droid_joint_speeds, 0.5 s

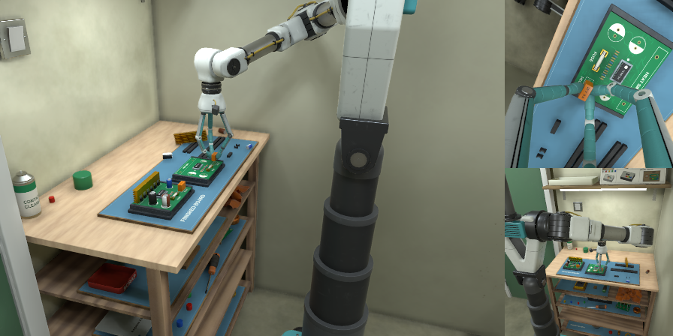R joints 62 64 -90 121 67 -75 62, 443 -284 57, -2 2 -100, 100 -3 -2, 5, tips 0 -15 199, 5 4 197, -4 4 197. Torso joints 480. Base. Camera 17 828 567, 23 -88 -42, -96 -27 3

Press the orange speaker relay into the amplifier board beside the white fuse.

[-0.03, 0.01, -0.01, 0.03, -0.09, 0.03, 0.04, 0.79, 0.000, 0.001, -0.002, 0.002, -0.001, 0.002, -0.002, 0.001, 0.000, 0.000, 0.000, 0.000, 0.000]
